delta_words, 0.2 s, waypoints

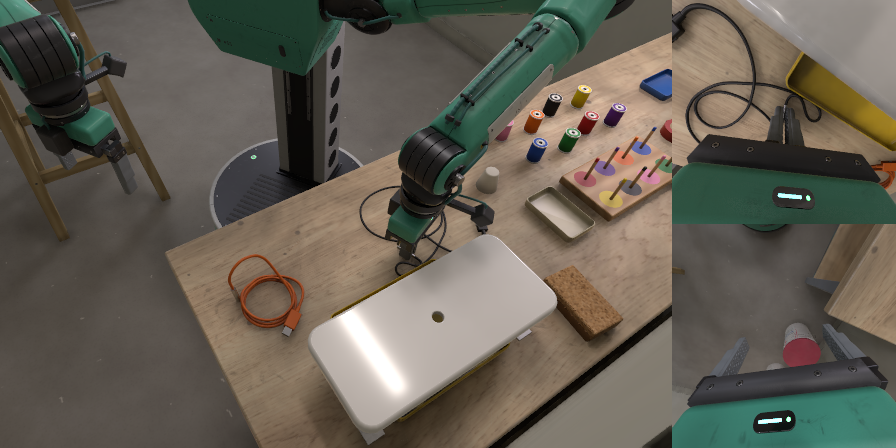R -353 539 519, 0 100 0, 91 0 -41, 110. L 145 652 464, -1 100 0, -59 0 -81, 4. Camera 664, 3 78 62, 100 -3 0

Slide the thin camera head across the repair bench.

R right 0 tipaway 0 L left 13 up 1 near 2 ccw 2 close 4
